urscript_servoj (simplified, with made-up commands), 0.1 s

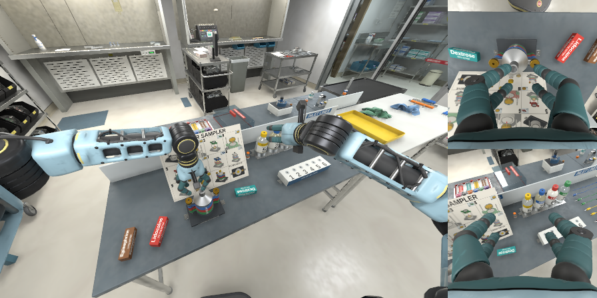R joints 53 66 -44 131 38 -80 150, 544 -260 380, 81 -7 -58, -8 -100 0, 83, tips 19 -50 131, 19 49 131, -19 49 131, -19 -49 131. L joints 99 27 -105 99 96 -77 -3, 458 66 230, 1 -1 -100, -30 96 -1, 33, tips 18 25 131, 19 -25 131, -19 -25 131, -19 25 131. Torso joints 841. Base. Camera 137 -9 698, 73 -7 -68, -10 -100 0
right: servoj([0.9202, 1.1465, -0.7664, 2.2894, 0.6660, -1.4009, 2.6204])
right: rq_move(67)
right: set_thumb([0.019, -0.050, 0.131])
right: set_index([0.019, 0.049, 0.131])
right: set_middle([-0.019, 0.049, 0.131])
right: set_ring([-0.019, -0.049, 0.131])
left: servoj([1.7294, 0.4780, -1.8378, 1.7300, 1.6705, -1.3488, -0.0464])
left: rq_move(179)
left: set_thumb([0.018, 0.025, 0.131])
left: set_index([0.019, -0.025, 0.131])
left: set_middle([-0.019, -0.025, 0.131])
left: set_ring([-0.019, 0.025, 0.131])
set_torso([0.841])
set_base([0.000, 0.000, 0.0000])

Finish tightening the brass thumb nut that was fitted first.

right: servoj([0.9207, 1.1455, -0.7669, 2.2892, 0.6651, -1.4024, 2.6205])
right: set_thumb([0.019, -0.049, 0.131])
left: servoj([1.7575, 0.5790, -1.8765, 1.8174, 1.6703, -1.3323, 0.5528])
left: rq_move(178)
left: set_thumb([0.019, 0.025, 0.131])
left: set_index([0.019, -0.025, 0.132])
left: set_ring([-0.019, 0.026, 0.131])
set_base([0.000, 0.000, 0.0001])
